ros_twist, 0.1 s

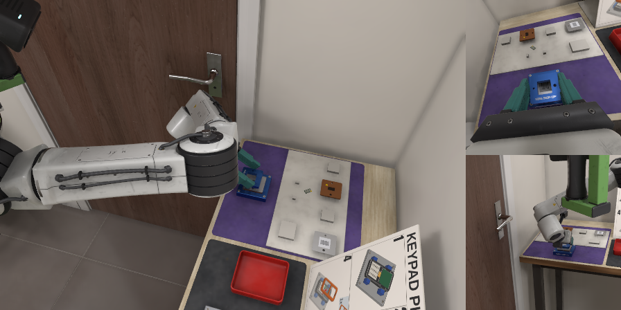R 846 -96 59, 47 -65 -60, -81 -59 0, 57. Base. Camera 423 -547 829, 41 52 -75, 79 -62 0

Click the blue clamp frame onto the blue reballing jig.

twist: {linear: {x: 0.010, y: -0.013, z: -0.003}, angular: {x: 0.00, y: 0.00, z: 0.00}}
gripper: {position: 0.047}
cmd_vel: {linear: {x: 0.000, y: 0.000}, angular: {z: 0.00}}
